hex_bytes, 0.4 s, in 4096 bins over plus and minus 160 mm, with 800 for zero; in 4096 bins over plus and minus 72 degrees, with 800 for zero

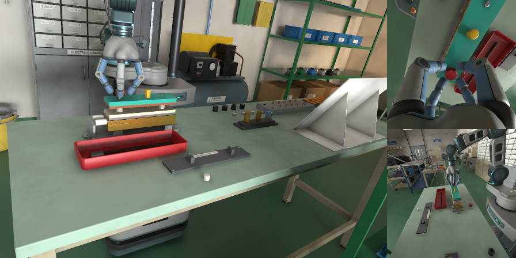R -194 253 821, 0 100 0, 23 0 -97, 39, tips 0 -29 157, 28 0 157, 0 29 157, -29 0 157. Base. Camera 404, 6 40 92, 99 -14 0

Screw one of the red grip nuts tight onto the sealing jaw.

7FA7FF7FA8057F82AEC2D800800800800800800800800800800800800800800800
